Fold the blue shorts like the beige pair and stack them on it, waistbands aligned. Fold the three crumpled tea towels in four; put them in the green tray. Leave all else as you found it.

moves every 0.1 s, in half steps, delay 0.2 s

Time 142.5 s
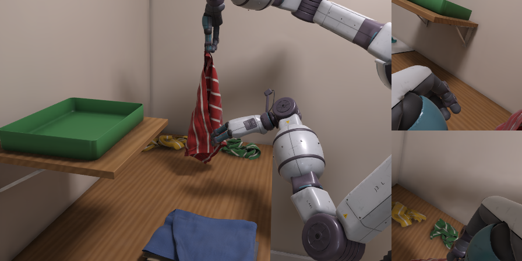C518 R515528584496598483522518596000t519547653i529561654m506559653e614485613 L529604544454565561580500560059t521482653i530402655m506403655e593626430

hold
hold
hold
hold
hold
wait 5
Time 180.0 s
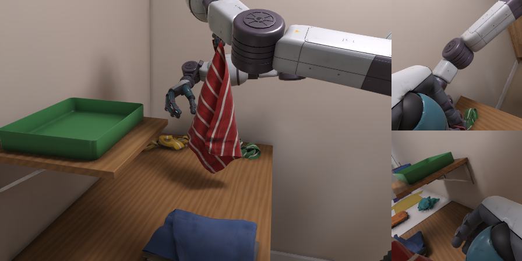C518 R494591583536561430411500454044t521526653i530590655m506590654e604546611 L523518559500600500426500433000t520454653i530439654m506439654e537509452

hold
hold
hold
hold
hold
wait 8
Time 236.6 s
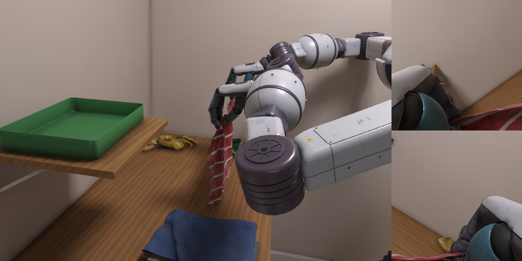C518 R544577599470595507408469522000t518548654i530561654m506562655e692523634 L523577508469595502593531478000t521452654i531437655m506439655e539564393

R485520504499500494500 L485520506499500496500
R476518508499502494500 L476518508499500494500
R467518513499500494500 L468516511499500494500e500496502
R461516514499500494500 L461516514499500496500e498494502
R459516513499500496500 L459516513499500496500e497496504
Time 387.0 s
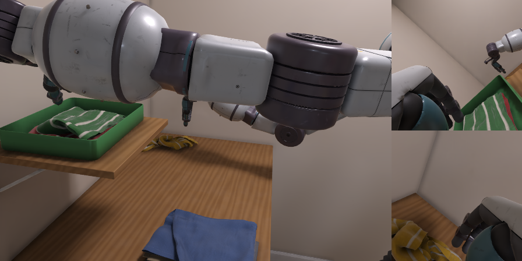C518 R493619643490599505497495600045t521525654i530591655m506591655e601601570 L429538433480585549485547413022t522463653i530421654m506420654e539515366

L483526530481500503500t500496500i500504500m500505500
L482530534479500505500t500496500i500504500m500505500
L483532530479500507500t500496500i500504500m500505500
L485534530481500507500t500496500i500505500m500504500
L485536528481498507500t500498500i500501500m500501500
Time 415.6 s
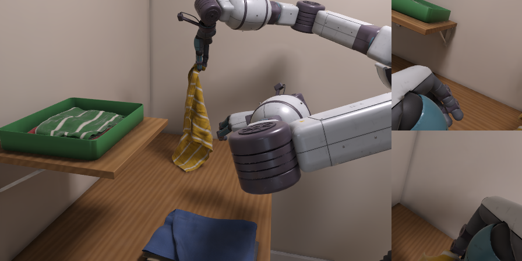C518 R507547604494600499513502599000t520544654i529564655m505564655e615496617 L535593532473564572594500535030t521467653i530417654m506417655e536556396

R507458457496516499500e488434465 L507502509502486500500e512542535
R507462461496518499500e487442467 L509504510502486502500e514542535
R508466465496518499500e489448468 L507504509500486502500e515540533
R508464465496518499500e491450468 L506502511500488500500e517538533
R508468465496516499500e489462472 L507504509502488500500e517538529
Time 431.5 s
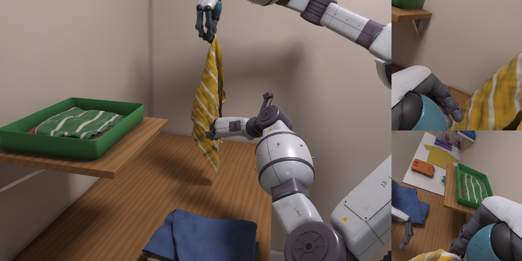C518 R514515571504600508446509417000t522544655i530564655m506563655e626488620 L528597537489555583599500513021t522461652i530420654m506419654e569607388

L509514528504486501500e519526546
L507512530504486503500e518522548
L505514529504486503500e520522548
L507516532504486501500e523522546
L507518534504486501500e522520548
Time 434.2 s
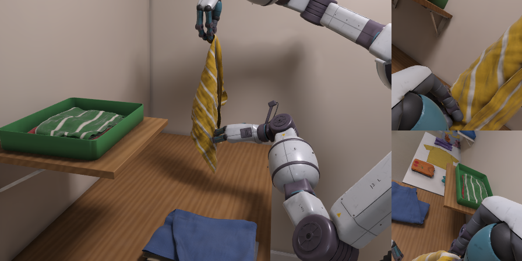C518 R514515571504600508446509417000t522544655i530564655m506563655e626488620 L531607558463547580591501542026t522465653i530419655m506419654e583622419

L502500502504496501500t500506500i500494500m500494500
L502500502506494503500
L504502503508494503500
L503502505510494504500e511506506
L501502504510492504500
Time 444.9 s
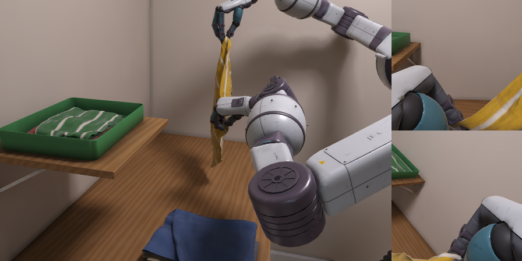C518 R529518593483599502402484487000t521545654i530564655m506564655e667501634 L527583527485578561598519499000t521453654i531438655m506439654e545572382

R514524511499522506500 L498478477481502503500
R514526511497520506500 L497478479483502503500e484460499
R514528511497520506500 L497480479483502503500e486460500
R515530509497520506500 L497480479483502503500e488462502
R515532509499520506500 L497478481483500503500
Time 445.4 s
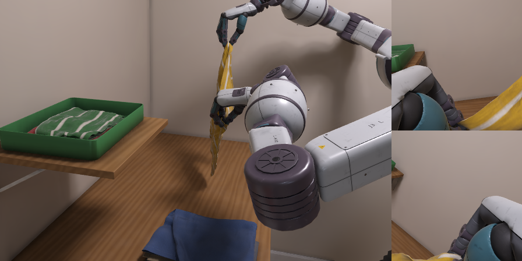C518 R533524596478597504403478507000t520545654i530564655m506564655e673507635 L526578520483586549597522494000t521453654i531438655m506439654e541563381

R515538509499518504500 L497482481483500503500
R517540509 L499482484483502503500
R517546509 L499482484483502503500
R519552507 L499482484483502505500
R519556505 L498482486483502505500
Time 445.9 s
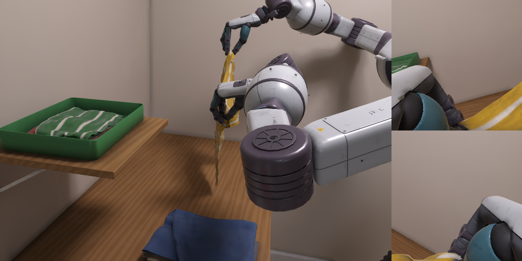C518 R537533598475597506406474522000t520545654i530564655m506564655e679512635 L525573515481591536597524490000t521453654i531438655m506439654e538554382

R518556501 L500482488483502503500
R516554501 L500482490483502503500e488464512
R512550498 L500484490483502503500e490464512
R512546500 L499486492485500504500
R511542498 L499486494488500502500
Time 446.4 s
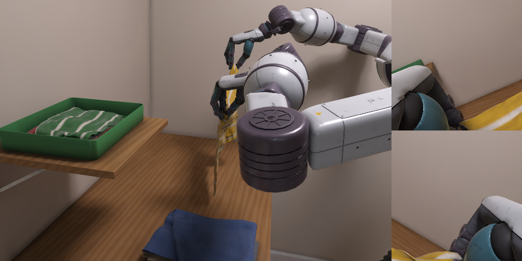C518 R541546600475597506406474522000t520545654i530564655m506564655e686518635 L525569511478595524595526485000t521453654i531438655m506439654e536546384

R511538498 L499490494488502502500
R509534497 L499490494489502502500
R509530497 L499490496491500503500
R507526497 L498492498492500501500
R507522497 L500494498492500501500
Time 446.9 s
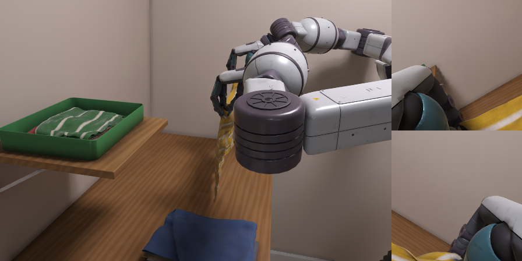C518 R545558599475597506406474522000t520545654i530564655m506564655e690520635 L525565508476596511594526480000t521453654i531438655m506439654e534540387

R504516499 L500496498494500501500
R502512498 L500496498
R500508498 L500498498498500502500
hold
hold
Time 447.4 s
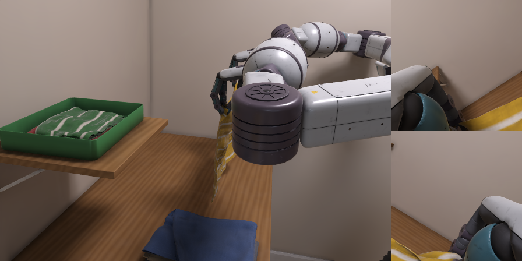C518 R546564598475597506406474522000t520545654i530564655m506564655e691522634 L525564507475597506594526479000t521453654i531438655m506439654e533538389

hold
hold
hold
hold
hold
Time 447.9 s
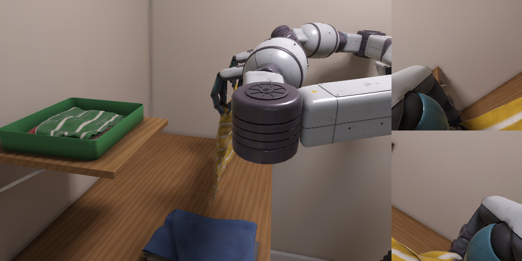C518 R546564598475597506406474522000t520545654i530564655m506564655e691522634 L525564507474596505594526479000t521453654i531438655m506439654e533537389

hold
hold
R504504499 L502504500
R508508499 L502508500
R510512500 L504514499498500498500
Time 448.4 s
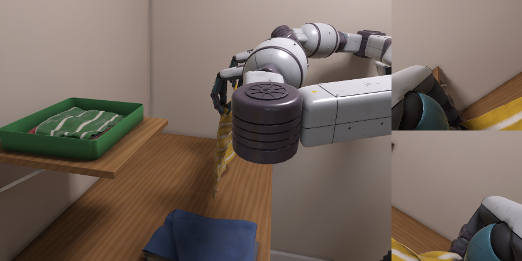C518 R546564598475597506406474522000t520545654i530564655m506564655e691522634 L525564507474596505594526479000t521453654i531438655m506439654e533537389

R512514500498502498500 L504516499
R514520500 L506520499498500498500e500504498
R514522498500500498500 L504522499
R512524498500500498500 L504526499496500497500
R512526498 L504528499
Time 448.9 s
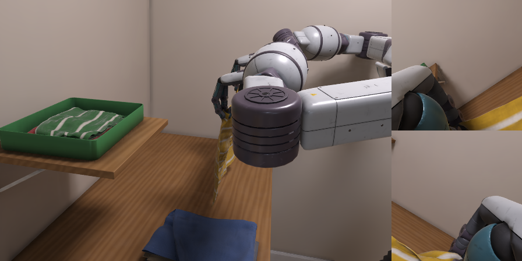C518 R549568598476597505406475523000t520545654i530564655m506564655e694523634 L526568507476597504594525478000t521453654i531438655m506439654e533539389

R510530502499500496500 L502530498496500497500
R508532501 L502532498496500497500
R504532501499500496500 L500532500496500497500
R502532500 L498532502496500497500e501510504
R493530503 L491530503e502508502
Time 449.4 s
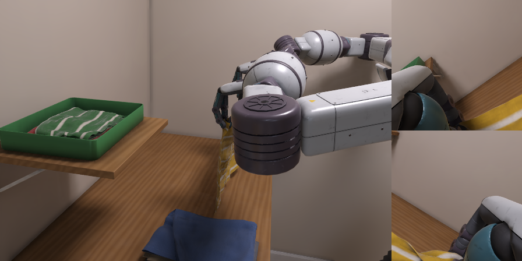C518 R552575598478597505405478523000t520545654i530564655m506564655e696524634 L527575506478597501595522478000t521453654i531438655m506439654e534543389

R485528504 L485530504e502510498
R477528504 L475528506e503510496
R466526507 L466526507e503508496
R460524509 L460524509e502508498
R460524509e455484505 L460524509e502508498
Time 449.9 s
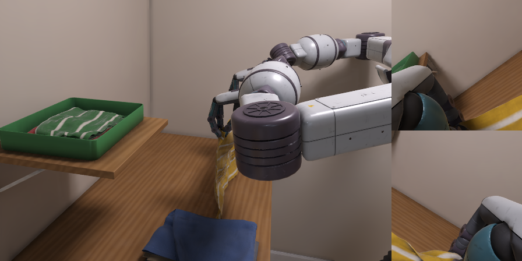C518 R549583599480598504405479523000t520545654i530564655m506564655e692523634 L523584508479598500595521477000t521453654i531438655m506439654e534545389

R462524510 L462522510e502508498
R464520510502500502500 L466522508502500502500e502508498
R466524507502500502500 L468524507501500504500
R468524507501500504500 L468524507501500504500
R466522508501500504500 L468522507501500504500
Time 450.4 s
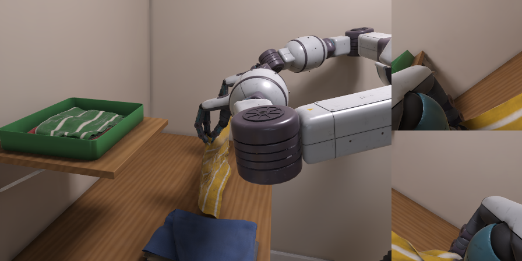C518 R539590601479598505405479523000t520545654i530564655m506564655e681520635 L513590510478598500595521477000t521453654i531438655m506439654e535547389

R468522509501500504500 L466522508
R466520508501500504500 L468522509501500504500
R466522507501500504500 L466522508503500505500e502504502
R466522507501500504500 L468522507
R468522507501500504500 L466520507501500504500
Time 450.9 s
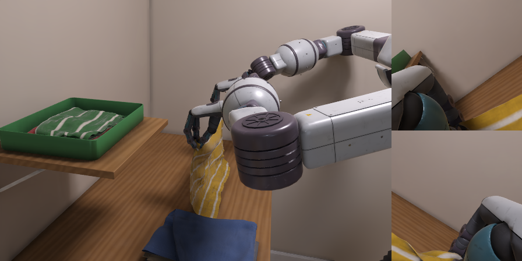C518 R531595603477597505406476522000t520545654i530564655m506564655e672519636 L505595512475597500594524478000t521453654i531438655m506439654e535551390

R466522508501500504500 L468524507501500504500
R466522508501500504500 L468524509501500504500
R468522509501500506500 L468522509503500507500
R468524507501500508500 L470522509503500507500e501508504
R468524507501500508500 L468524507503500509500e501506504
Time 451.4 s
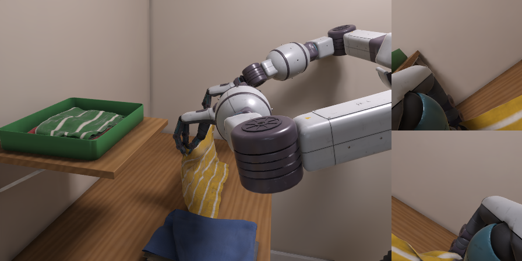C518 R521602605473596506406472522000t520545654i530564655m506564655e663519635 L495602514472596501594528478000t521453654i531438655m506439654e536553391

R468522507503500509500 L468522507503500509500
R470524507503500509500 L468524507503500507500
R470526507503500509500 L468526507501500506500
R468524509503500507500e468512495 L470526507501500508500
R466524508503500507500e466512494 L470524507503500509500
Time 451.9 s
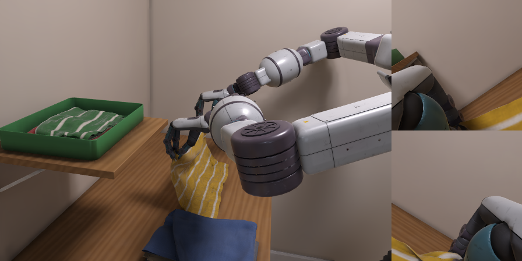C518 R512608607466594508409466521000t520545654i530564655m506564655e655522634 L486608516466594503592534479000t521453654i531438655m506439654e536556393

R468524509501502508500e472516495 L468522509503502509500
R469522505501500508500 L466522507503500509500e501508508
R468518507503500509500 L468520509503500509500e502506511
R468520507503500509500 L468520507503500507500e504510511
R470524507501500508500 L470524507503500507500e504514511
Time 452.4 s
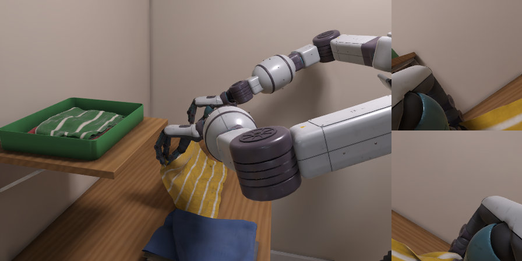C518 R503614609461592509411460521000t520545654i530564655m506564655e647525633 L478614518459591504589541479000t521453654i531438655m506439654e537559396

R470520509501500506500 L470518507503500507500
R473516506503500507500 L474514508501500506500
R477514506503500507500 L477514504501500506500
R481512505501500506500 L481514505501502506500
R481510503501500506500 L481510503501500504500
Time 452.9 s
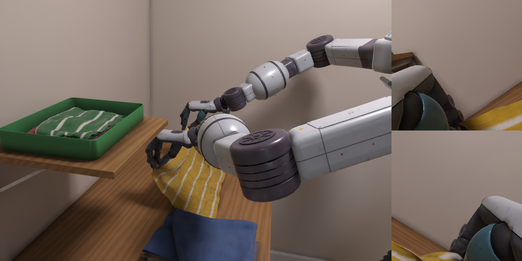C518 R496619611456589510413455520000t520545654i530564655m506564655e641531631 L470619520455589505587545480000t521453654i531438655m506439654e537562399

R483508503 L485508504501500504500
R487508504 L485508504501500504500
R489506504502500502500 L489506504
R491504503501500504500 L491504503502500502500e497498504
hold
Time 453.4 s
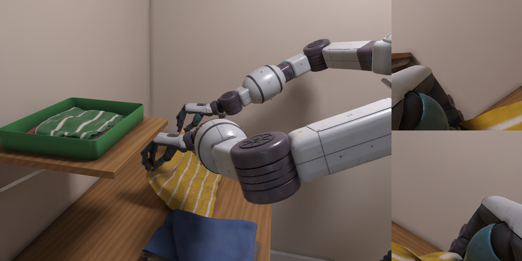C518 R491622612453587511415451520000t520545654i530564655m506564655e638535630 L466622521451587506585549480000t521453654i531438655m506439654e538564401

hold
hold
hold
R500502500
hold
R498502500
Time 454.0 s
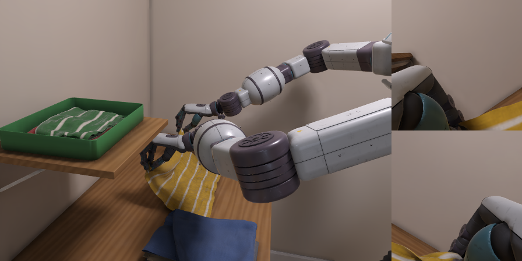C518 R490622613451586511416450520000t520545654i530564655m506564655e637537629 L464622521450586507584550480000t521453654i531438655m506439654e538564401

hold
hold
hold
R504502501 L504500499
R508504499 L511500496
R512504498500500502500 L517502495500498502500
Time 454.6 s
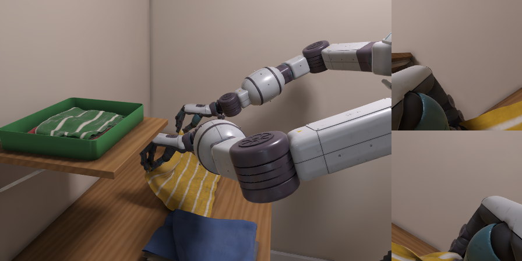C518 R490622613451586511416450520000t520545654i530564655m506564655e637537629 L464622521450587506584550480000t521453654i531438655m506439654e538564401

R515504494 L521502493
R519508495501498504500 L528502492502500502500
R523510496501498504500 L530502489501500504500e505504485
R527512494501498504500 L535506486501498504500e504506487
R528512492501498506500 L538506488501498504500
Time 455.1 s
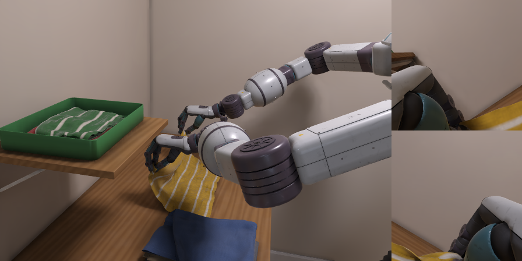C518 R493624612450586511417448519000t520545654i530564655m506564655e640538630 L469622520449586507584551481000t521453654i531438655m506439654e539566399

R532518493501498504500 L540508489499498504500
R532516493501498504500 L540508489499498504500
R530512493501498504500e520504503 L541510487501498504500e508512489
R530518493501498504500 L541514487501498504500
R528516492 L540514489501498506500
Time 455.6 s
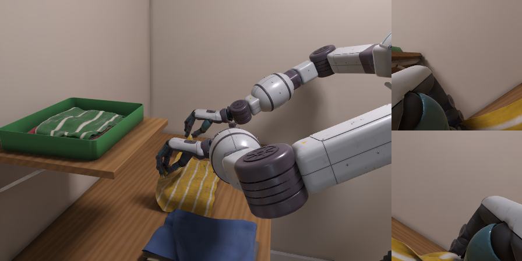C518 R500627610446583512419445517000t520545654i530564655m506564655e647542631 L479624517445584506582555483000t521453654i531438655m506439654e541569395

R529520495500500502500 L540518489
R527518494499498504500 L540518489501498504500e509516493
R528520492501498504500 L538518488501498504500
R525520494 L538520490499500506500
R527520494500498502500 L534524490499498504500
